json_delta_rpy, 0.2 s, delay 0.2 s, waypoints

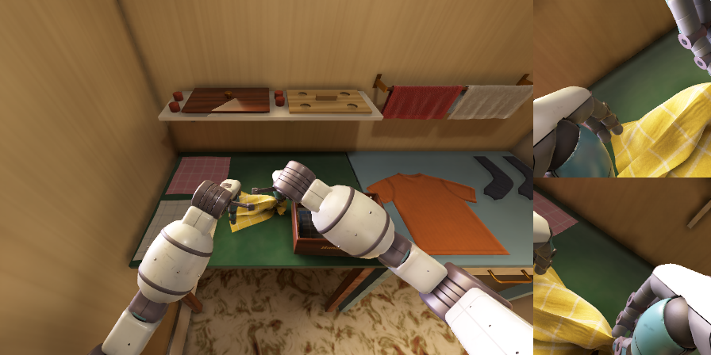R 659 -50 86, 2 0 -100, 100 0 2, 0, tips 22 54 150, 30 70 153, 6 67 152. L 657 120 46, 9 1 -100, -100 1 -9, 102, tips 21 3 153, 29 -119 154, 5 -119 155. Base. Head 0 46. Camera 187 0 683, 70 0 -72, 0 -100 0

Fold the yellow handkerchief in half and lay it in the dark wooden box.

{"right": {"position": {"x": -0.4, "y": -0.3, "z": -0.1}, "thumb": {"thumb_x": 2.1, "thumb_y": 15.2, "thumb_z": -6.3}, "index": {"index_x": -0.5, "index_y": -12.8, "index_z": -5.3}, "middle": {"middle_x": 0.2, "middle_y": -2.2, "middle_z": -1.1}}, "left": {"position": {"x": -7.7, "y": -3.0, "z": -11.5}, "rotation": {"roll": 0.0, "pitch": -2.4, "yaw": 0.0}, "thumb": {"thumb_x": -0.2, "thumb_y": -0.5, "thumb_z": 0.3}, "index": {"index_x": 0.4, "index_y": -0.5, "index_z": 0.7}, "middle": {"middle_x": 0.1, "middle_y": -0.6, "middle_z": 0.0}}, "base": {"forward": 0.9, "left": 0.3, "turn_left": 0.0}}
